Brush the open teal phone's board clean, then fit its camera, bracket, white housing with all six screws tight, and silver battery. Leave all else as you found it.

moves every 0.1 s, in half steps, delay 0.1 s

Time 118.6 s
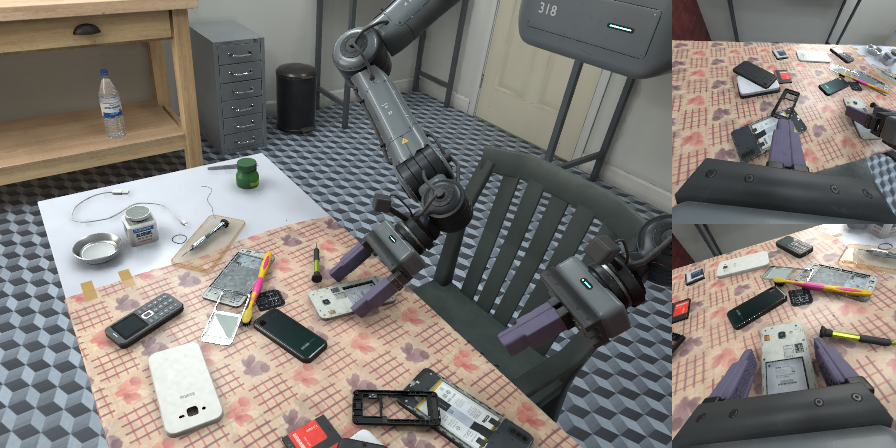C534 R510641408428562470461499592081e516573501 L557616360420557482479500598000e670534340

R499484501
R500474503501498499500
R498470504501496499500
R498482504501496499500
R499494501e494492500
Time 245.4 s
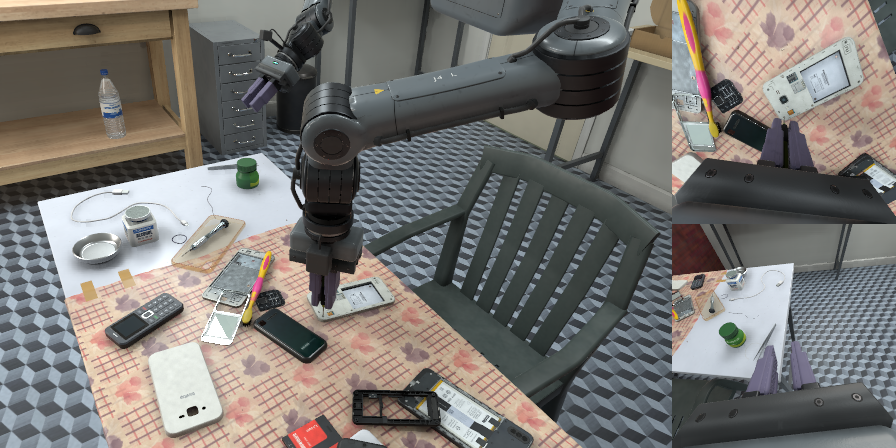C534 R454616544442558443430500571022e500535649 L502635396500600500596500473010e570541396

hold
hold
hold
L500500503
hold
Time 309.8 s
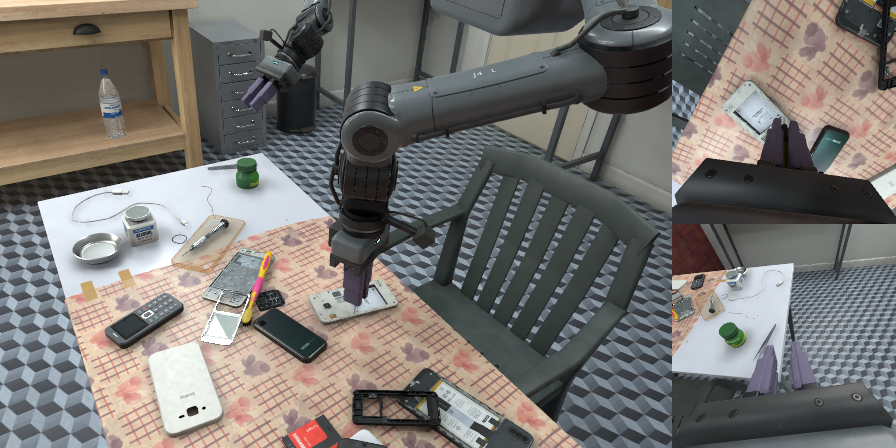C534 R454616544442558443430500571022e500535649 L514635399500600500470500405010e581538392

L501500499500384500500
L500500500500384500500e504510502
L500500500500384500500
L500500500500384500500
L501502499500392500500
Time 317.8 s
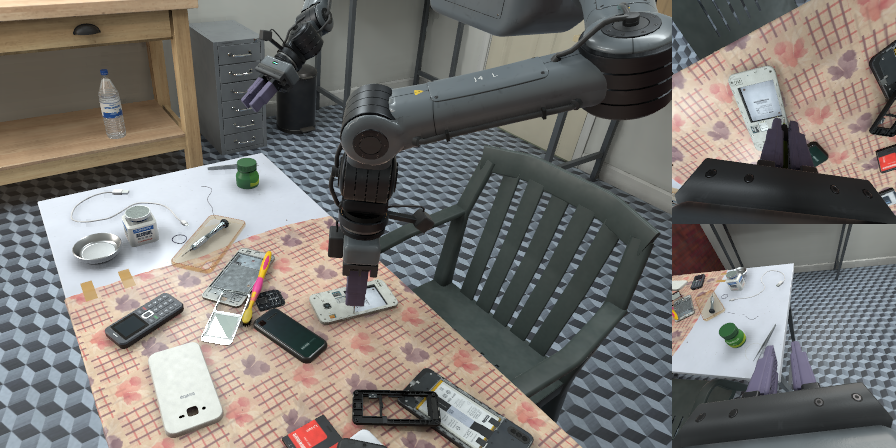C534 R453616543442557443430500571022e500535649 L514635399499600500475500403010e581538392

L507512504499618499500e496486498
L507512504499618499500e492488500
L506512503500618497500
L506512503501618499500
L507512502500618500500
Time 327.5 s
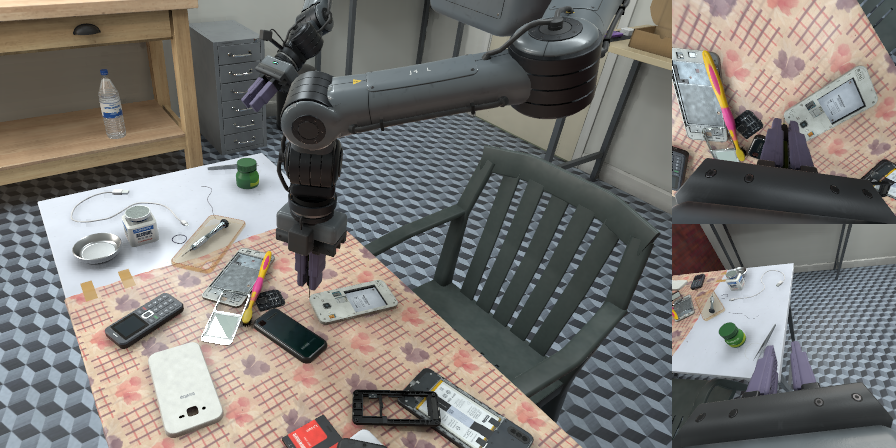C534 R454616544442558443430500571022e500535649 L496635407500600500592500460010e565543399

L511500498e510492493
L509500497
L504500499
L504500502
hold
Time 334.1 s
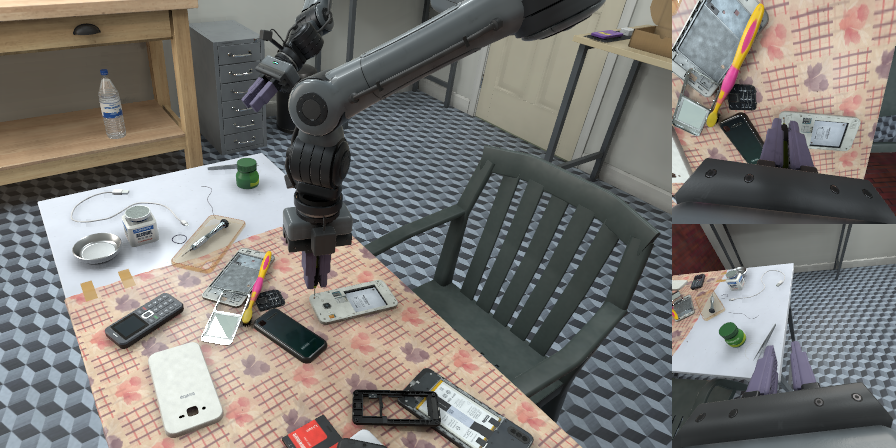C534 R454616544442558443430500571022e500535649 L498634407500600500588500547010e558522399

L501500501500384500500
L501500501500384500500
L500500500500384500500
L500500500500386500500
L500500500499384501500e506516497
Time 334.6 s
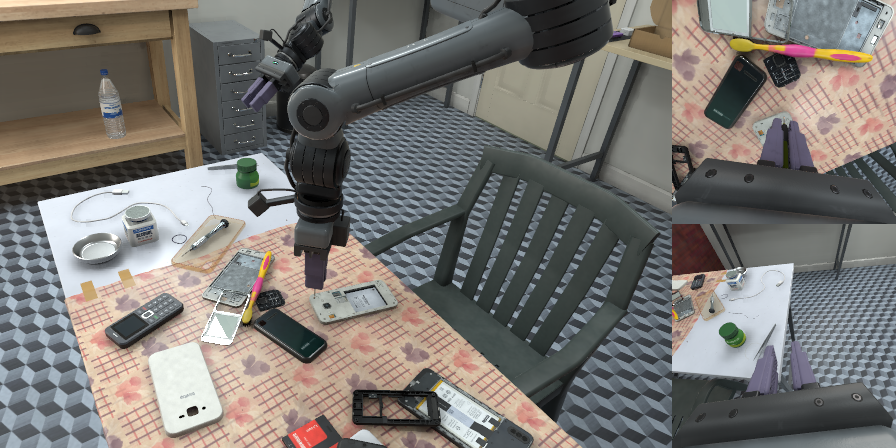C534 R454616544442558443430500571022e500535649 L499634407500600500498500600010e562529398

L500500500500384500500
L499500501500384500500
L499500501500384500500
L501500501500384500500
L500500500500384500500
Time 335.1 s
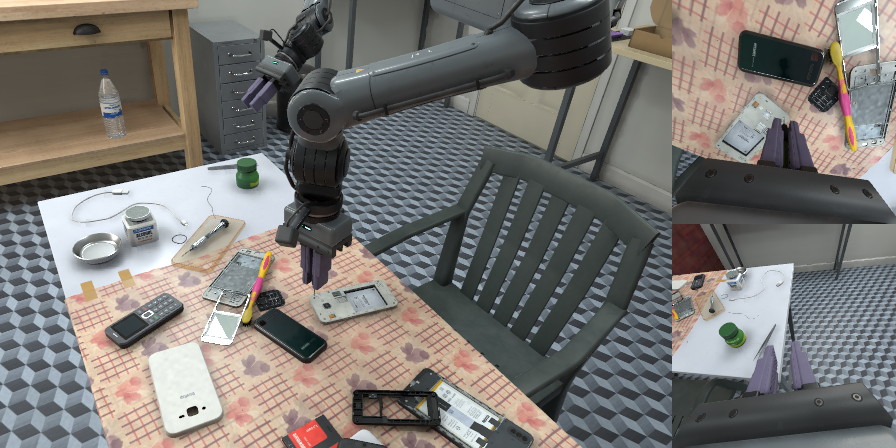C534 R454616544442558443430500571022e500535649 L498634407500600500409500542010e565535397

L500500500500384500500
L499500501500384500500e500514503
L499502501500384500500
L497500500500384500500
L500500500500384500500
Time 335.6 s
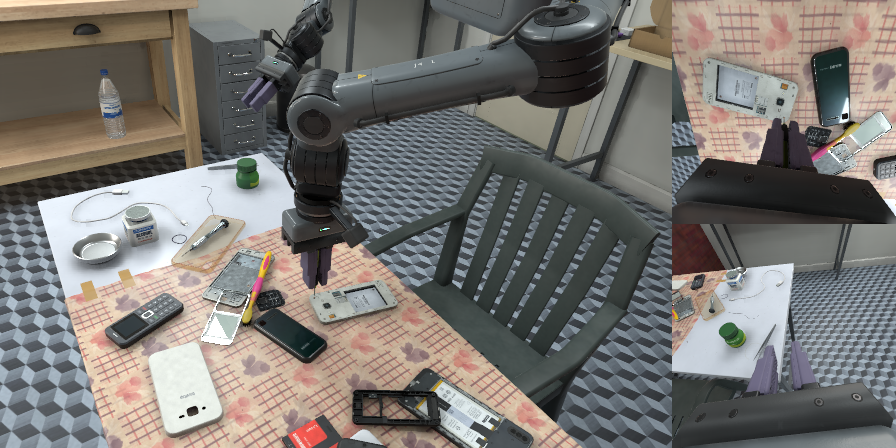C534 R454616544442558443430500571022e500535649 L498634407500600500422500437010e566540398

L500500500500384500500e501508501
L499500499500384500500e500498500
L499500499500384500500e500496500
L500500500501384501500e501498499
L500500500501384501500
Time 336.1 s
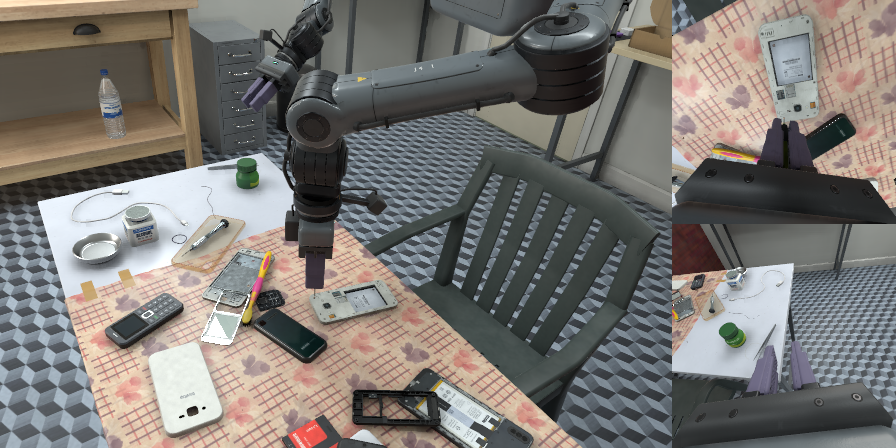C534 R454616544442558443430500571022e500535649 L498634407500600500522500403010e566541398

L501500499500384500500e500502500
L501502499500384500500
L499500499500392500500e501506501
L501504499500432500500
L500504500
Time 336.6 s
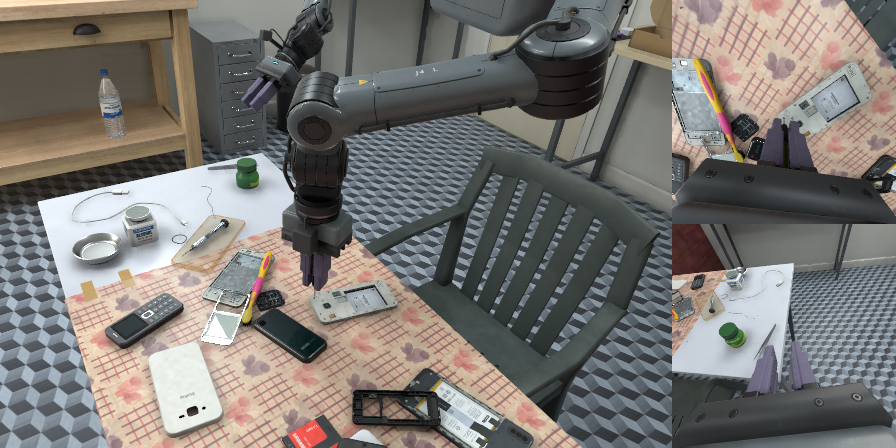C534 R454616544442558443430500571022e500535649 L498635407500600500592500462010e566542398

L501504501
L501504501500508500500
L501506501501548499500
L501506501501594499500
L503506503500614500500
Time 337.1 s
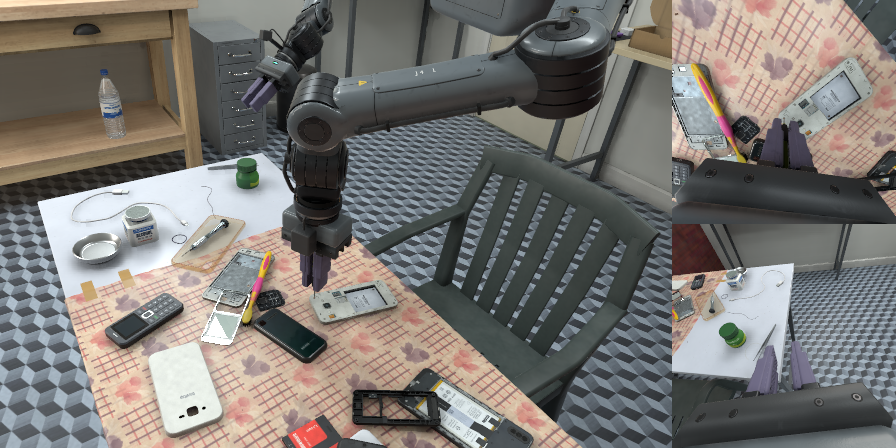C534 R453616544442557443430500571022e500535649 L498635407500600500574500432010e566542398

L503506503500618500500e494480497
L503506503500618500500
L503506503500618500500
L503506503499618499500
L503506503499618499500e490478501
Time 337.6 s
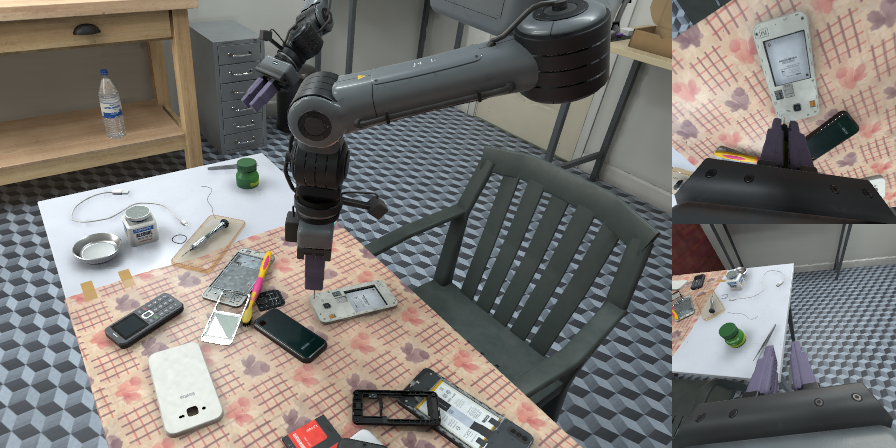C534 R454616544442557443430500571022e500535649 L498635407499600500473500404010e565537398

L504506502500620500500
L504506502500618500500
L504506502499618499500
L504506502499618499500
L504506502499618499500
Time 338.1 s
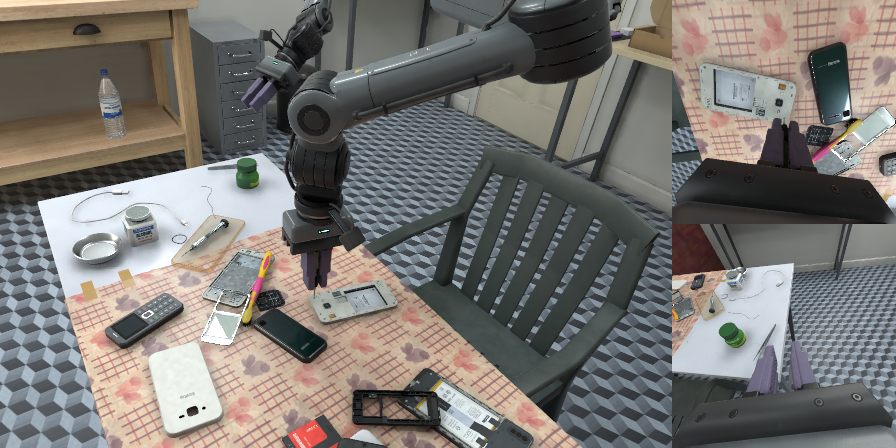C534 R453616544442557443430500571022e500535649 L498635407500600500402500483010e563531398

L504506502500618500500
L503506500500618500500
L503506500499620499500e488476505
L503506500499618499500
L503506500500618500500
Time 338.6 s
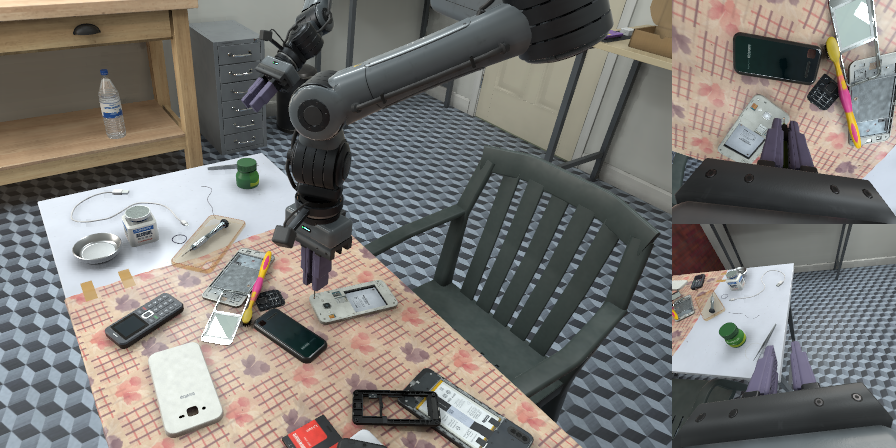C534 R454616544442557443430500571022e500535649 L498635407500600500441500580010e560525398

L503506500500620500500e487476507
L503506500500618500500
L503506500499618499500e491488508
Re503502503 L503506500499618499500e499502501
L503504500500618500500
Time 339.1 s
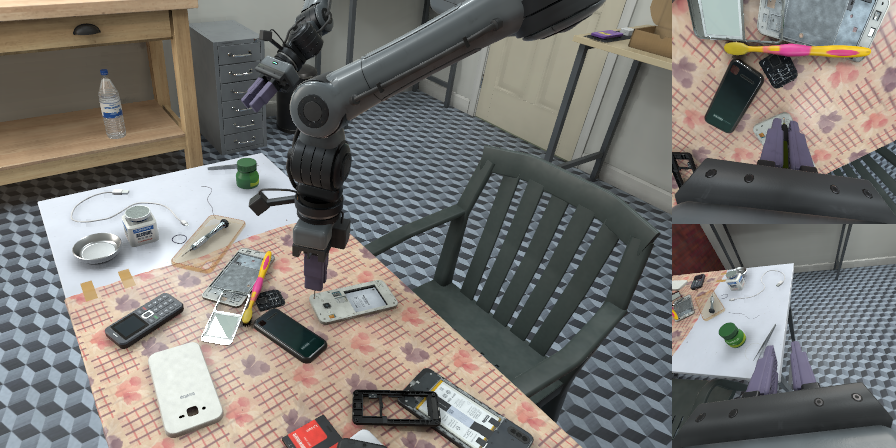C534 R454616544442558443430500571022e500536650 L499635407500600500546500589010e558521400

L501506501500618500500e496496504
L501506501500618500500e499502501
L501504501500610500500
L501504501500570500500
hold
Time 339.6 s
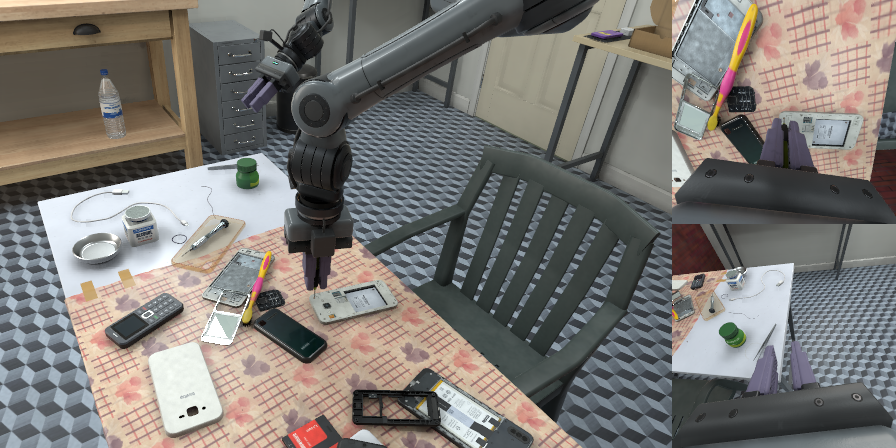C534 R454616544442558443430500571022e500536650 L498635407499600500599501513010e557519400

hold
hold
L500500500
L500496500501494499500
L500496500500452500500
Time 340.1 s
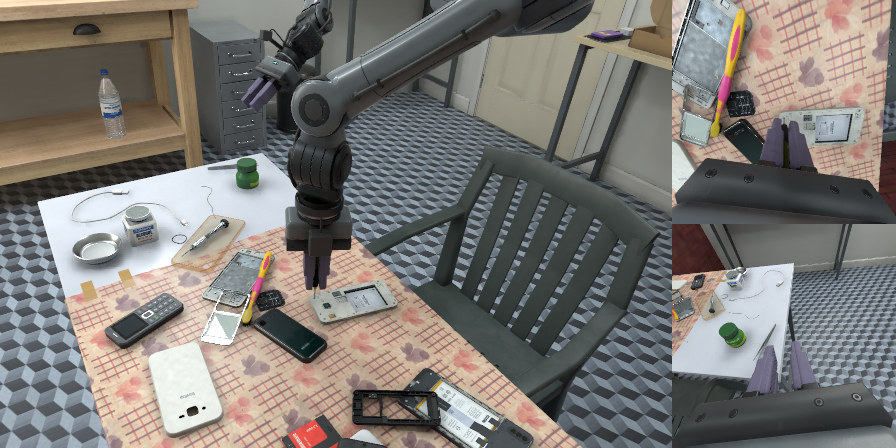C534 R454616544442558443430500571022e500536650 L498635407500600500599500514010e557519400

L500498500500408500500
L501500499500388500500
L500500500500384500500
L500500500500384500500
L501500501500384500500
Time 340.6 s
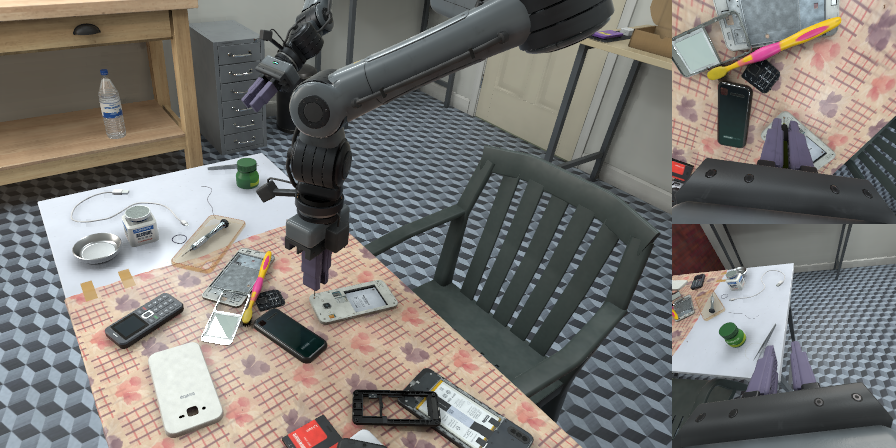C534 R454616544442558443430500571022e500536650 L498634407500600500550500586010e560524398

L501500501500386500500
L500500500500384500500
L499500501500384500500
L499500501500384500500e506516500
L500500500500384500500
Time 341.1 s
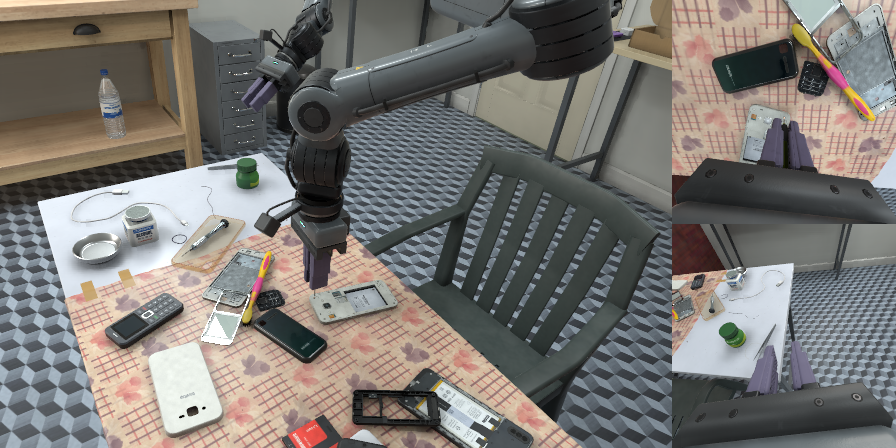C534 R454616544442558443430500571022e500536650 L499634407500600500445500584010e563531397

L500500500500384500500
L500502500500384500500
L499500501500384500500
L499500501500384500500e507516502
L499500499500384500500
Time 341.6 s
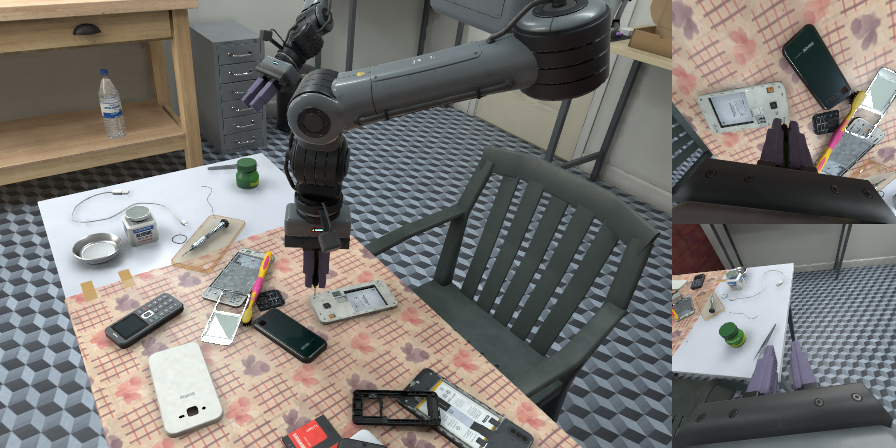C534 R454616544442558443430500571022e500535649 L498634407500600500403500476010e565537398

L499500499500384500500
L500500500500384500500
L499500501500384500500e503514503
L500500500500384500500e500500500
L500500500500384500500
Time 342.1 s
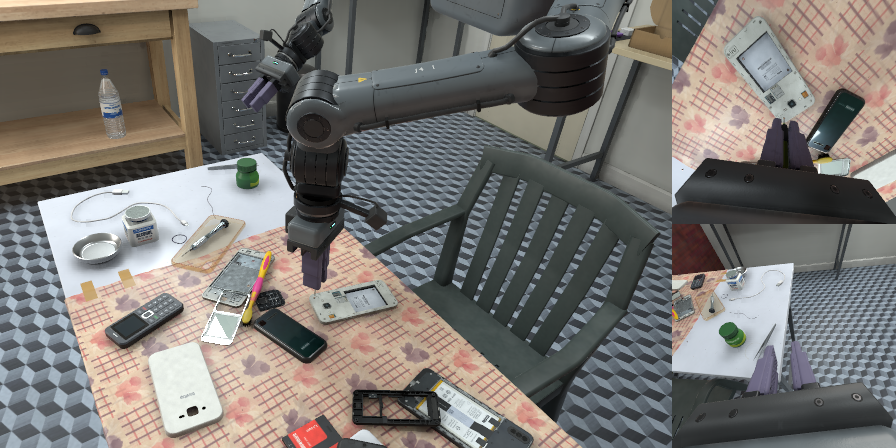C534 R454616544442558443430500571022e500535649 L498634407500600500478500402010e566541398

L499500499501384501500e501498499
L501502499500384500500e500498500
L499500499500384500500
L500502500500384500500e503514503
L503502500500392500500
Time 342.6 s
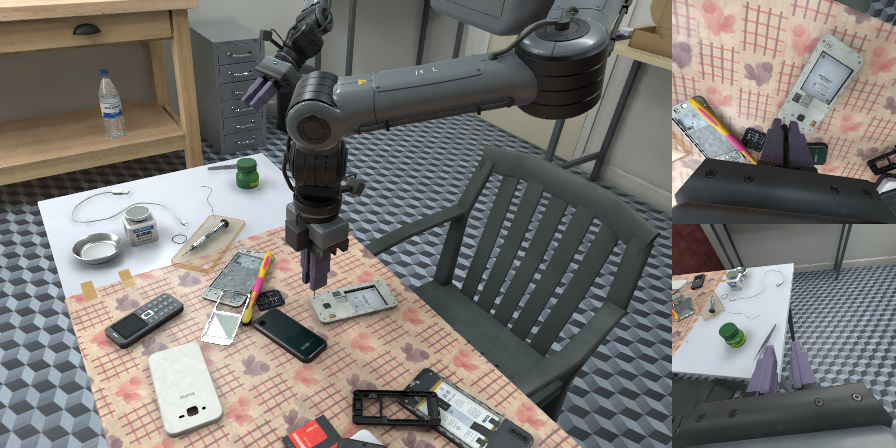C534 R454616544442558443430500571022e500535649 L498635407500600500578500437010e566543399

L500502500500434500500
L500504500500478500500
L500504500
L503504500500508500500
L503506500500550500500
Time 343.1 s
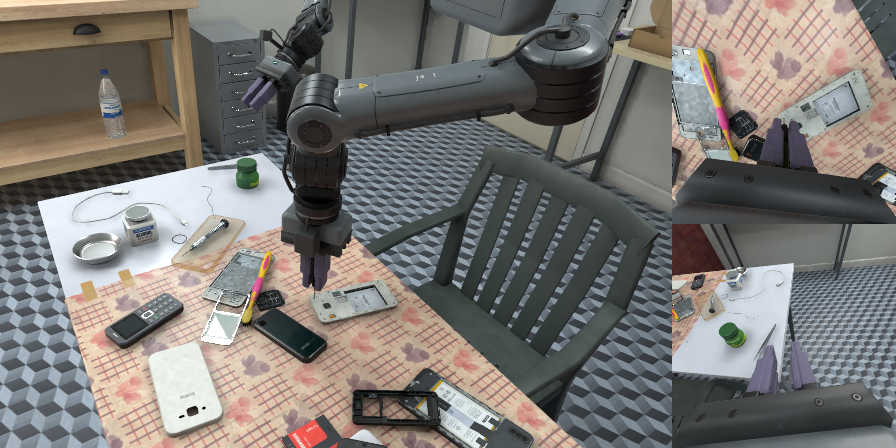C534 R454616544442558443430500571022e500535649 L498635407500600500592500461010e567544399

L501506501500594500500
L501506501500614500500e494482497
L501506501500616500500
L503506503500618500500
L503506503500618500500
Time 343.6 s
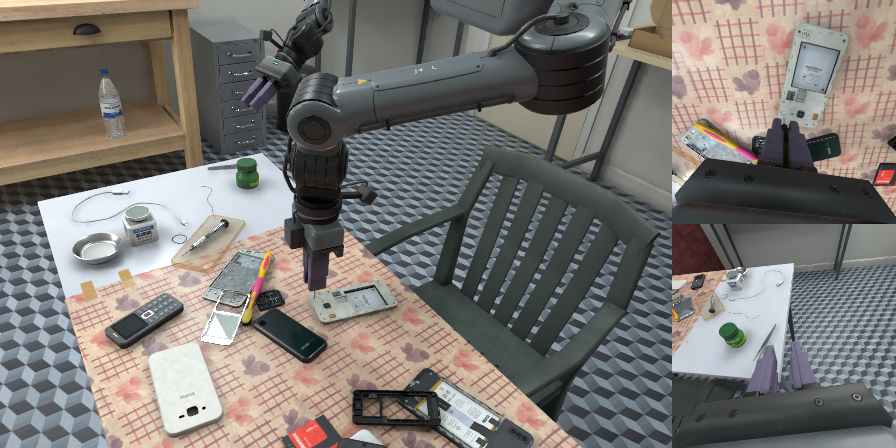C534 R454616544442557443430500571022e500535649 L498635407500600500516500401010e566540398

L503506503500618500500e490478498
L503506503500618500500
L503506503500620500500
L503506503499618499500
L503506503499618499500
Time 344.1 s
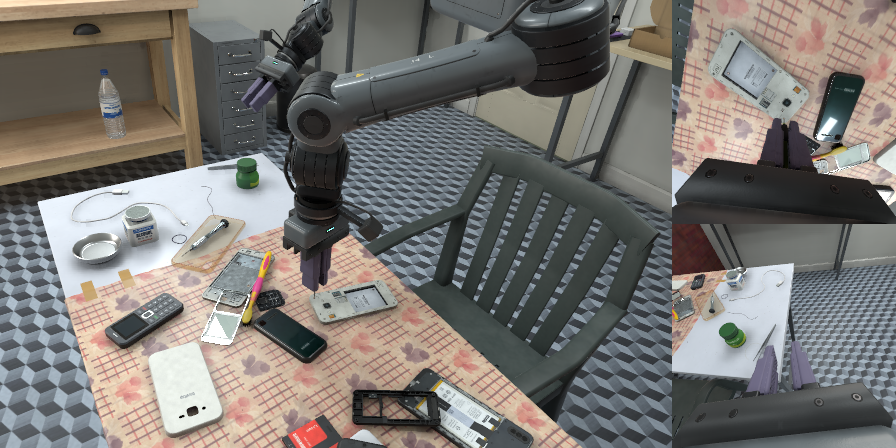C534 R454616544442557443430500571022e500535649 L498635407500600500426500433010e564536398

L504506502500618500500
L504506502500620500500
L504506502500620500500
L504506502500618500500
L504506502500618500500e489476502
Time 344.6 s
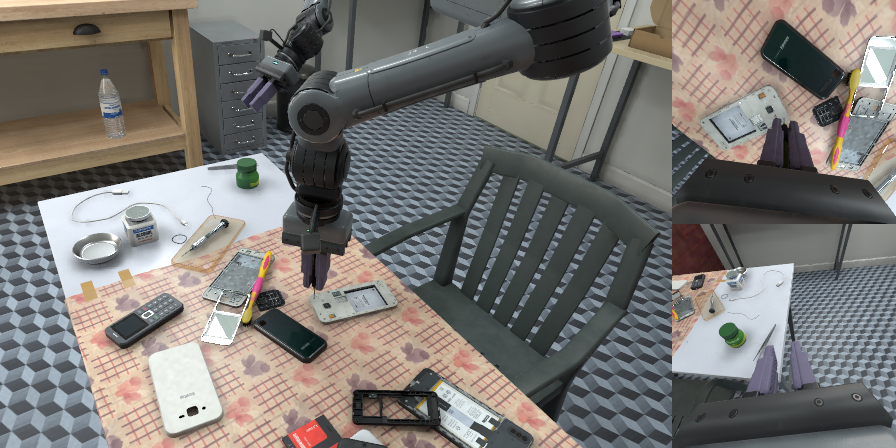C534 R453616544442557443430500571022e500535649 L498635407499600500412499547010e563530398

L504506502499618499500
L504506502499618499500
L503506500499618499500
L503504500501620499500
L503504500501620499500e483474508
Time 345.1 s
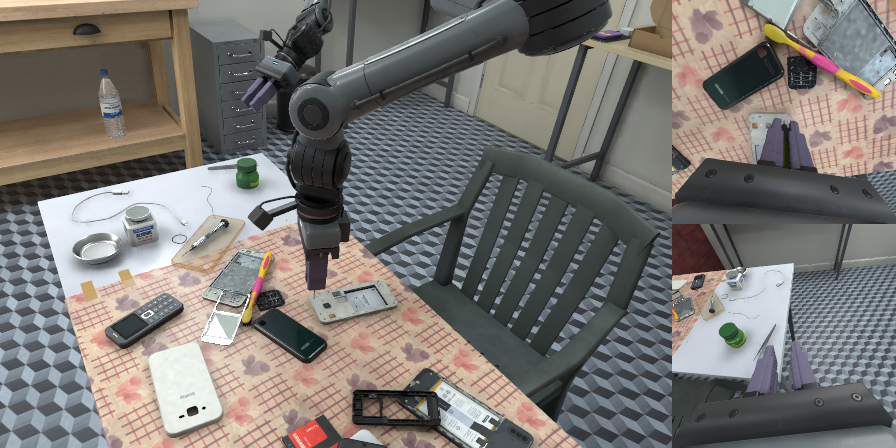C534 R454616544442558443430500571022e500535649 L498635407500600500504500600010e559523399

L503506500500618500500e488484505
L503506500500618500500
L503504500500618500500e493494501
L503504500499618499500e497506500
L503506500499610499500
